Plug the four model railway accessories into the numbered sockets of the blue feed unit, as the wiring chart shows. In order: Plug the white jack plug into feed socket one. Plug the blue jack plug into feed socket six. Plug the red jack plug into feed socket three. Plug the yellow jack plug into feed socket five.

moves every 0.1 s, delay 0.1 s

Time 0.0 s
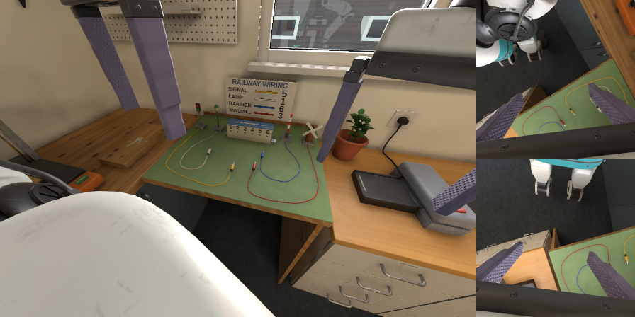C541 R546548286500600500424500565128e586494224 L465534305500600500424500565128e397489282

hold
L500504505501499500500e498504506
L500511512502498499500e495511516
L499520523504497498500e492517520
L499528533506495497500
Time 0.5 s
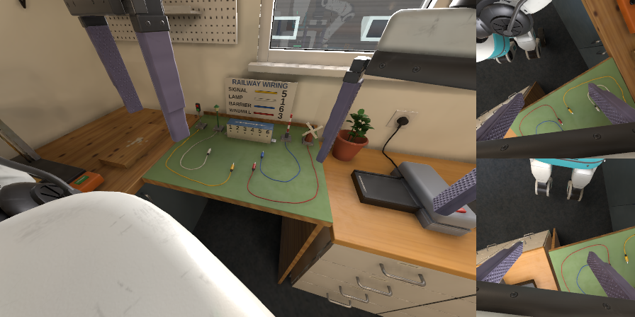C541 R546548286500600500424500565128e586494224 L465538308501600502423499564128e396492285

L499532539509492496500
L500534542511491495500
L500534543512490494500e487524509
L499534544513489494500e488524507
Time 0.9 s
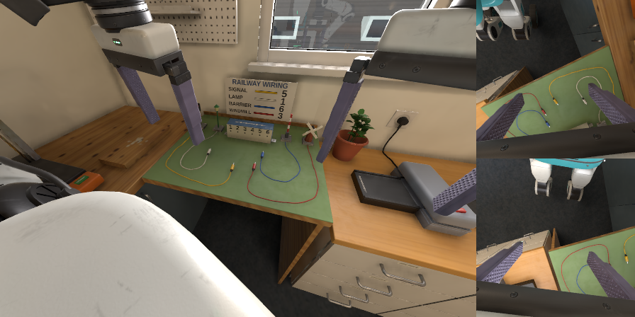C541 R546548286500600500424500565128e586494224 L465552326506599515416497554128e391501293

L499534544513489494500e489523506
L499533543513489494500e491519504
L499533543513489494500e493514502
L499533543513489494500
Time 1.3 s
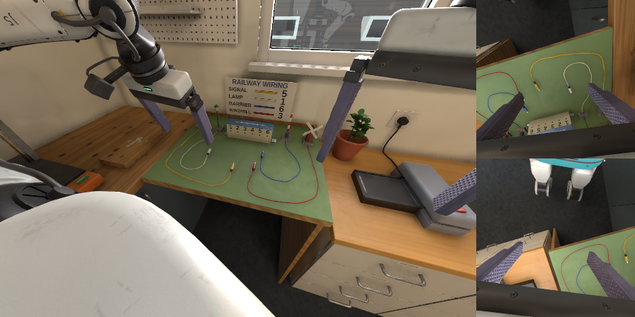C541 R546548286500600500424500565128e586494224 L465569347511592537407497537128e387512296

L498533544513490494500
L498534543512491495500
L498531539509492496500
L498527533506494497500
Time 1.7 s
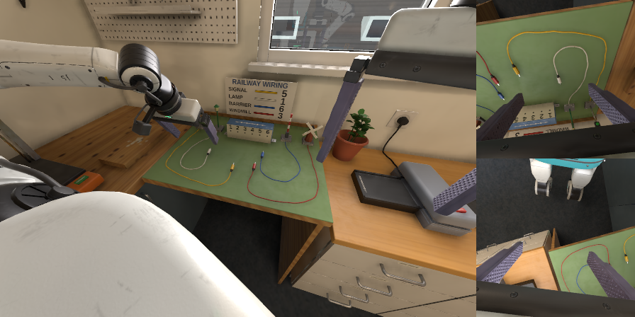C541 R546548286500600500424500565128e586494224 L464582363512585551403499525128e387515299

L498520525505497498500
L498512516503498499500
L499505509
L499502504
